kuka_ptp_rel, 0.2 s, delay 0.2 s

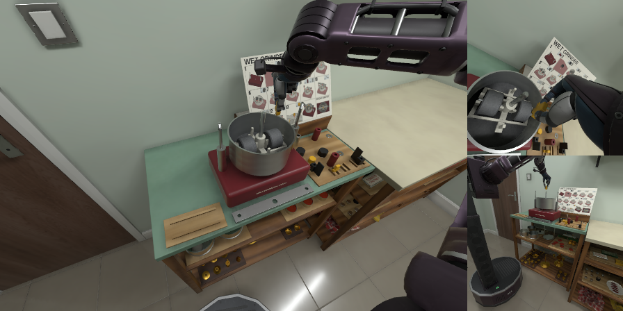R joints 133 46 -119 106 83 -71 66, 531 -186 1147, 1 -6 -100, 99 -13 2, 7, tips 13 25 104, 13 51 105, 6 38 53, -9 36 47, -18 35 43. Torso joints 667. Base. Head -8 46. Camera 130 -14 1390, 69 -9 -72, -14 -99 0

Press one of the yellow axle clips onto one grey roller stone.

PTP_REL {A1 -5.63, A2 -1.98, A3 1.05, A4 1.53, A5 -4.66, A6 3.88, A7 0.28}
GRIP(0.0)
SET_torso({t1 2.3})
